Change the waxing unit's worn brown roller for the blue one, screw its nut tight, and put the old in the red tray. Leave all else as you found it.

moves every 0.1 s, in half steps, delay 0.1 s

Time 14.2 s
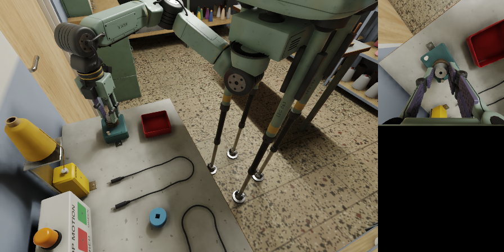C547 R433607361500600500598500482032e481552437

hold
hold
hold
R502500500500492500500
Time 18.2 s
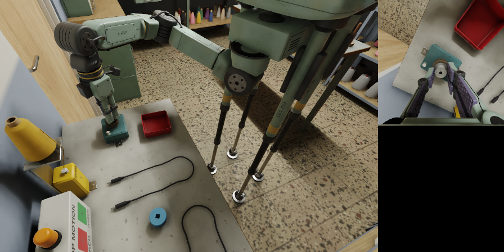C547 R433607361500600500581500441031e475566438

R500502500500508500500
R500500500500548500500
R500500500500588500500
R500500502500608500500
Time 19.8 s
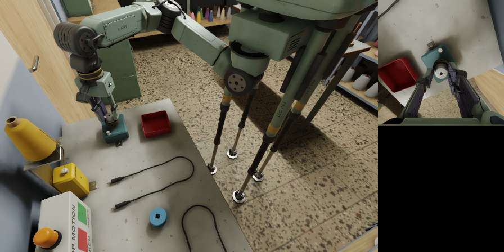C547 R433607361500600500402500522033e479556438

R500500500500612500500e498504500
R500498500500612500500e500504502
R500502500500610500500e502498500
R500500500500612500500e500500500
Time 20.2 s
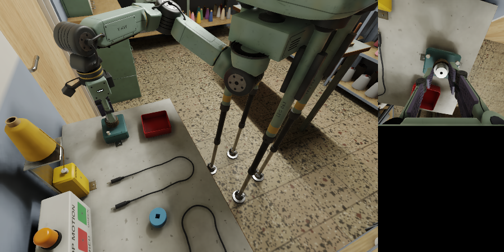C547 R433607361500600500451500587033e479557438

R500500500500610500500
R500500500500612500500e498506501
R500500500500612500500
R500500498500612500500e500504502
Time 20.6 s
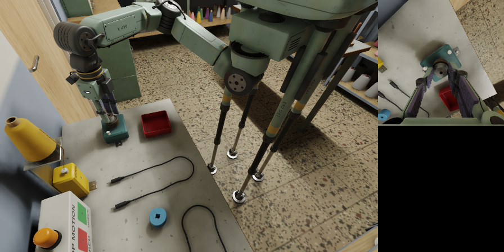C547 R433607361500600500531500595033e479556438

R500500500500612500500e500500500
R500500500500612500500e502498500
R500500502500612500500e500500500
R500500500500614500500e502496500
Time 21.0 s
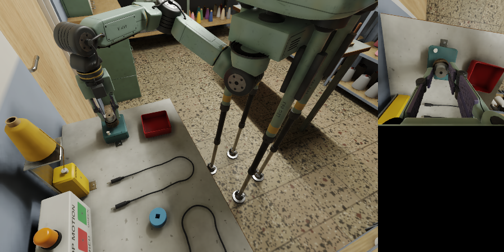C547 R433607361500600500591500542033e479556438

R500500500500606500500
R500500500500566500500
R500500500500524500500
hold
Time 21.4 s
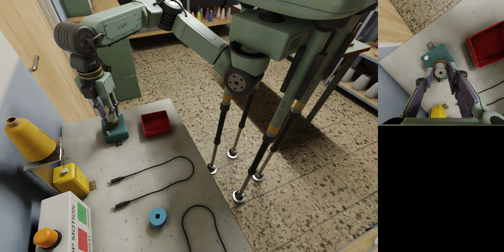C547 R433607361500600500598500482033e480553437

R500500500500500500479
hold
hold
hold
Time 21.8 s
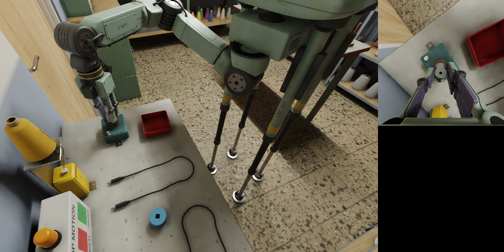C547 R433607361500600500598500481026e480553437

hold
hold
R500500500500492500500
R500500500500454500500
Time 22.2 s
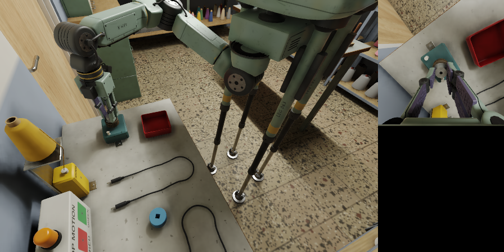C547 R432607361500600500598500482024e480553437

R500500498500412500500
R500500498500392500500
R500500498500390500500
R500500498500388500500e485538502
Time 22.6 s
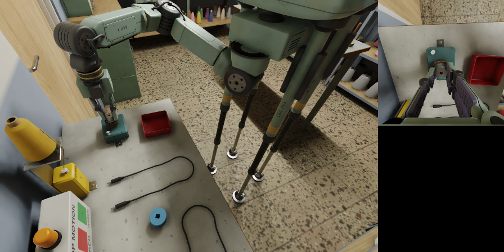C547 R432607361500600500590500544023e478557438

R500498498500386500500
R500498500500386500500
R500498500500388500500e496512499
R500498500500388500500e500500500
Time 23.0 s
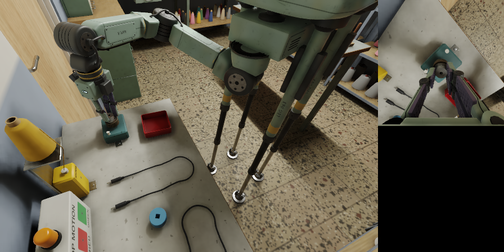C547 R432607361500600500528500596023e476565438

R500498500500388500500
R500498500500386500500e500500500
R500498500500386500500e502492499
R500498500500388500500
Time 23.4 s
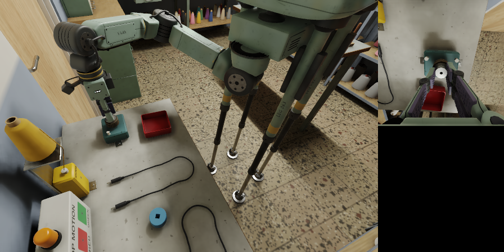C547 R433607361500600500447500585023e475565438

R500498500500390500500e500494498
R500498500500388500500
R500498500500388500500
R500498500500388500500e502496500
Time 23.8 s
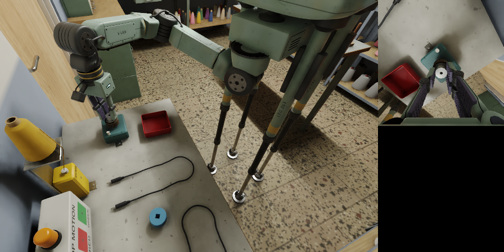C547 R433607361500600500402500520023e475565438

R500498500500386500500
R498498500500386502500e500500500
R498498500500386500500e504490501
R499498498500388500500
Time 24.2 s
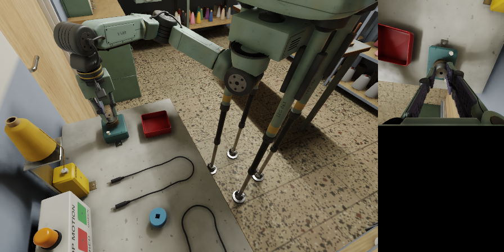C547 R433607361500600500420500440023e475566438

R499498498500386502500e502496500
R499498498500386500500e504492501
R499498498500388500500
R500498498500390500500e498504500
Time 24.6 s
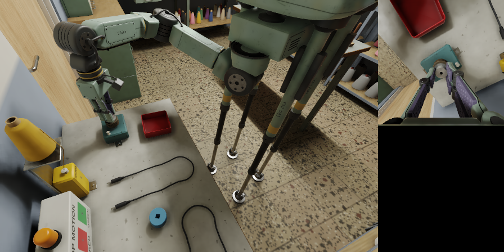C547 R433607361500600500491500400023e475565438

R500498498500388500500e502494500
R500498498500388500500
R500498498500394500500
R500498498500434500500
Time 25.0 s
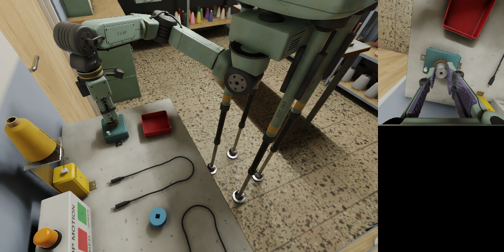C547 R433607361500600500567500426023e475566438

hold
R500498498500496500500
hold
R500498498500500500510
hold
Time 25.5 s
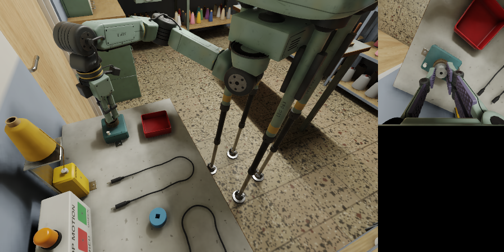C547 R432607361500600500580500440023e474568438

hold
hold
R500502500500508500500
R500500500500546500500
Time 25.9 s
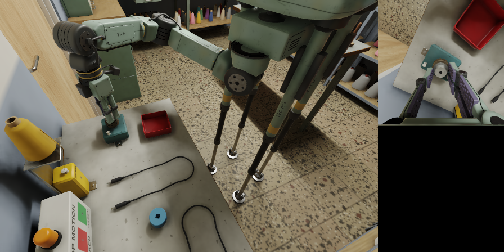C547 R433607361500600500580500440033e474568438

R500500500500588500500e511474505
R500500500500608500500
R500500500500612500500
R500500500500614500500
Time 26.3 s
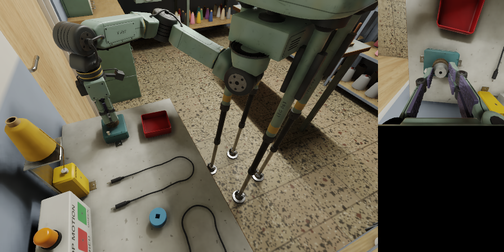C547 R433607361500600500540500408033e476564438

R500500502500610502500
R501500502498612501500
R500498500498614500500e510480501
R500500500498614500500e502492499
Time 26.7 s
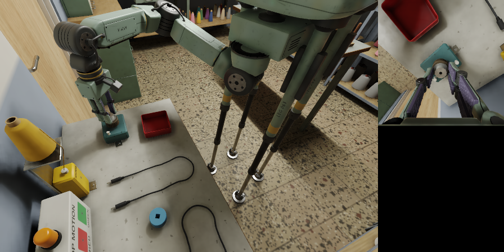C547 R433607361500600500459500409033e478558438

R500500500500614500500e502494499
R500500500500612500500e498502500
R500498500500612500500
R500500500500610500500e498504500
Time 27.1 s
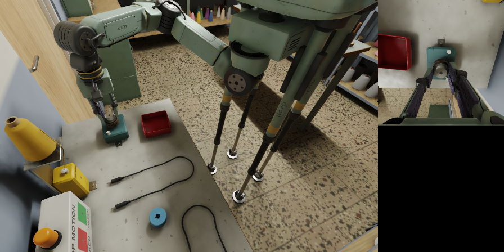C547 R433607361500600500404500471033e479557438

R500500500500610500500
R500502500498612500500e498504500
R500498500500612500500e500502502
R500500500500612500500e500498500
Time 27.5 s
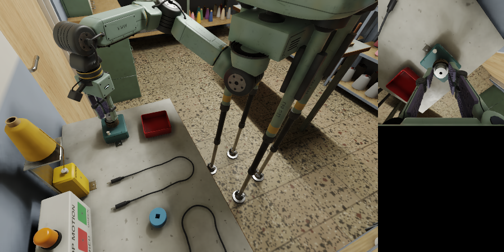C547 R433607361500600500414500550033e479556438

R500500500500612500500e500502500
R500500500500614500500
R500500500500612500500e498504500
R500500500500612500500
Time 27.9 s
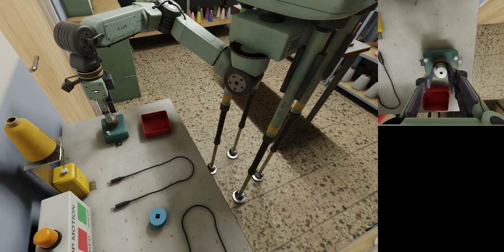C547 R433607361500600500479500598033e479555438

R500502498500610500500e500502502
R500500500500614500500e500500500
R500500500500612500500e498508501
R500500500500614500500e498506501
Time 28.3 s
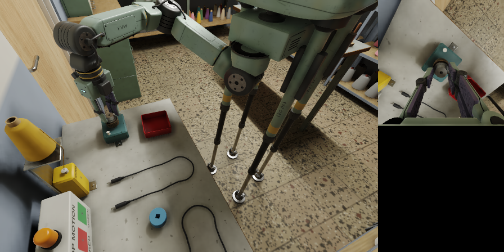C547 R433607361500600500557500582033e479556438

R500500500500610500500
R500500500500610500500
R500500500500604500500e504492499
R500498500500568500500e495514503
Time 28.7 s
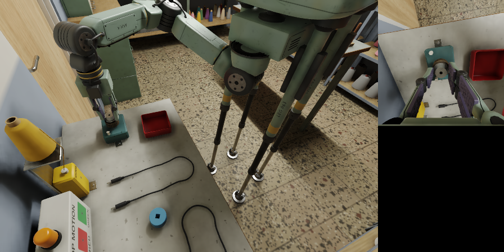C547 R433607361500600500599500513033e480553437

R498500500500524500500
R500500500
R502500500500500500479
R500500500
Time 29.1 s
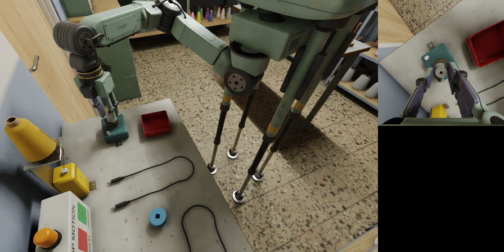C547 R433607361500600500598500483033e479555438

hold
hold
hold
hold
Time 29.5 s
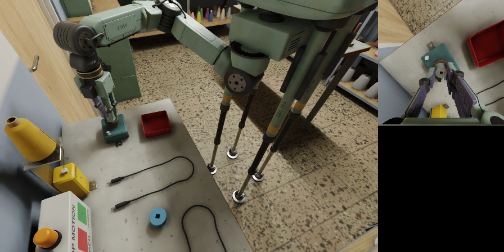C547 R432607361500600500598500483024e479555438

R502500500500492500500
R502500500500454500500
R502500500500412500500
R500500500500392500500
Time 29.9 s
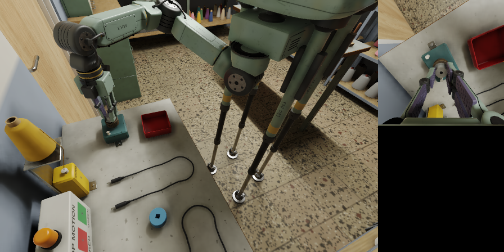C547 R432607361500600500600500497023e479556438

R500500500500384500500
R500500500500384500500
R500500500500386500500e486536498
R500500500500388500500e494518500
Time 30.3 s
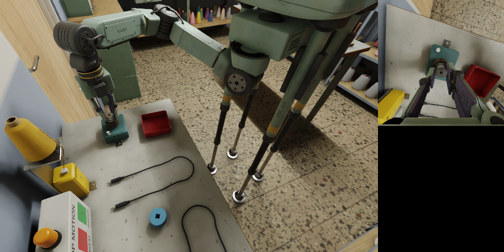C547 R433607361500600500571500571023e476562438

R500500500500386500500e500500500
R500500500500388500500
R500500500500386500500e500502500
R500500500500390500500e502496500
